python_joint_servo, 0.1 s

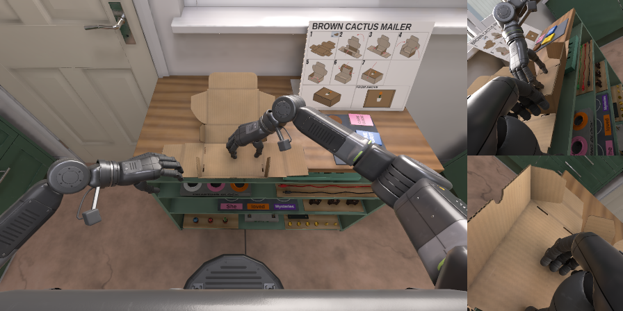R joints 52 25 -63 78 82 -65 -52, 471 -40 807, 0 0 -100, 1 100 0, 56, tips 16 11 124, 22 83 125, 4 83 125, -12 85 122, -27 84 111. L joints -4 53 -12 121 87 -50 -47, 337 184 863, 15 -30 -94, -38 86 -33, 60, tips 15 -9 125, 21 -84 125, 4 -84 125, -13 -85 122, -28 -87 109. Torso joints 320. Base. Head 0 55. Camera 71 2 1399, 56 0 -83, 0 -100 0
right.servo_j([0.909, 0.432, -1.093, 1.354, 1.437, -1.128, -0.906])
right.gripper.move(0.056)
right.move_thumb(0.016, 0.011, 0.124)
right.move_index(0.022, 0.083, 0.125)
right.move_middle(0.004, 0.083, 0.125)
right.move_ring(-0.012, 0.085, 0.122)
right.move_little(-0.027, 0.084, 0.111)
left.servo_j([-0.068, 0.927, -0.216, 2.113, 1.511, -0.873, -0.829])
left.gripper.move(0.060)
left.move_thumb(0.015, -0.009, 0.125)
left.move_index(0.021, -0.084, 0.125)
left.move_middle(0.004, -0.084, 0.125)
left.move_ring(-0.013, -0.085, 0.122)
left.move_little(-0.028, -0.087, 0.109)
torso.move(0.320)
base.move(0.000, 0.000, 0.000)
head.move(-0.001, 0.960)

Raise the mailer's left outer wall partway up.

right.servo_j([0.892, 0.432, -1.096, 1.338, 1.436, -1.115, -0.926])
right.gripper.move(0.058)
right.move_thumb(0.016, 0.010, 0.124)
right.move_index(0.021, 0.084, 0.125)
right.move_middle(0.004, 0.084, 0.125)
right.move_little(-0.028, 0.087, 0.110)
left.servo_j([-0.278, 0.836, -0.081, 2.017, 1.736, -0.754, -1.189])
left.gripper.move(0.061)
left.move_index(0.021, -0.085, 0.126)
left.move_middle(0.004, -0.083, 0.125)
left.move_little(-0.027, -0.087, 0.109)
